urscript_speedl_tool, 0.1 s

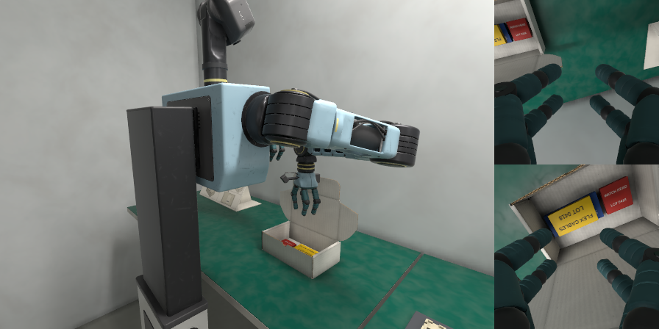R 199 322 844, -1 100 -2, -25 1 97, 45, tips 19 -31 131, 19 30 131, -19 31 131, -19 -30 131. L 99 164 1041, -6 99 13, -45 -15 88, 32, tips 19 26 130, 19 -22 130, -19 -23 130, -19 22 130. Base. Camera 1337, 0 19 98, 100 2 0

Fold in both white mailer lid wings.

speedl(in_tool([-0.019, -0.137, -0.104, 0.01, 0.01, -1.61]), a=5) # right
rq_move(176) # right
set_thumb([0.000, 0.050, -0.015]) # right
set_index([0.000, -0.078, -0.017]) # right
set_middle([0.000, -0.070, -0.016]) # right
set_ring([0.000, 0.070, -0.016]) # right
speedl(in_tool([-0.094, -0.042, 0.087, 0.10, -0.04, 1.60]), a=5) # left
rq_move(165) # left
set_thumb([0.000, 0.000, 0.000]) # left
set_index([0.000, 0.000, 0.000]) # left
set_middle([0.000, 0.000, 0.000]) # left
set_ring([0.000, 0.000, 0.000]) # left
set_base([0.000, 0.000, 0.00])
